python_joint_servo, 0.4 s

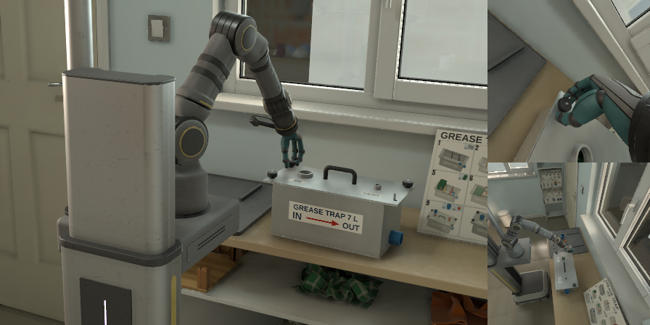R joints 25 29 17 107 -41 11 35, 552 -79 167, -2 -1 -100, 98 -18 -1, 28, tips 12 19 104, 18 60 105, 3 59 105. Torso joints 575. Base. Camera -1167 -706 692, 88 39 -28, 42 -91 3
arm.servo_j([0.441, 0.503, 0.300, 1.871, -0.708, 0.196, 0.616])
arm.gripper.move(0.028)
arm.move_thumb(0.012, 0.019, 0.104)
arm.move_index(0.018, 0.060, 0.105)
arm.move_middle(0.003, 0.059, 0.105)
torso.move(0.575)
base.move(0.000, 0.000, 0.000)

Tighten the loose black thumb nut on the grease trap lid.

arm.servo_j([1.119, 0.968, 1.091, 1.648, -0.548, 0.557, -0.608])
arm.gripper.move(0.029)
arm.move_thumb(0.012, 0.018, 0.104)
arm.move_middle(0.003, 0.060, 0.105)
